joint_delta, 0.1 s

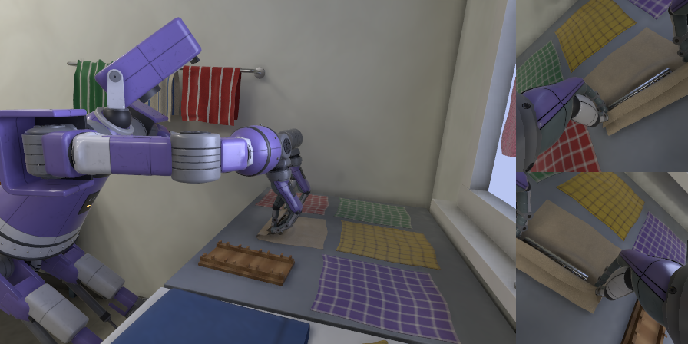R joints 130 9 -93 78 -99 86 -102, 557 55 819, -40 6 -91, 90 -14 -41, 0, tips 15 43 124, 22 53 126, 2 47 125, -12 47 121. L joints 100 41 -45 85 62 -101 21, 583 248 818, -41 6 -91, -90 14 41, 0, tips 17 -46 123, 22 -60 125, 4 -49 125, -12 -50 122. Torso joints 260. Base. Camera 593 -818 1157, -11 97 -21, 99 12 6

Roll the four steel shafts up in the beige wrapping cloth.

R497494500482505501487501t502529486i498481491m503492495r500500500 L504493496486496500494501t501475487i498515494m500508495r500500500 B500500500
